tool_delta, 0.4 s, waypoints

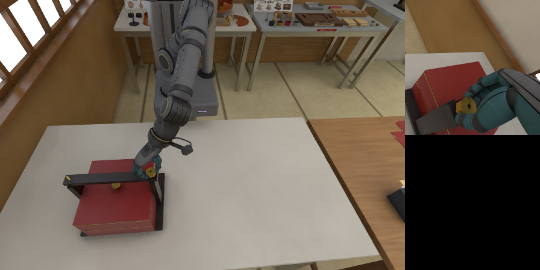R -135 537 299, 2 100 0, -87 2 -49, 22, tips 14 21 105, 21 56 105, 6 56 105. Base. Camera 754, 3 77 64, 100 -4 0

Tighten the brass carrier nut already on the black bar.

R500499500497501619485t501515496i499492498m499491497 B500500500
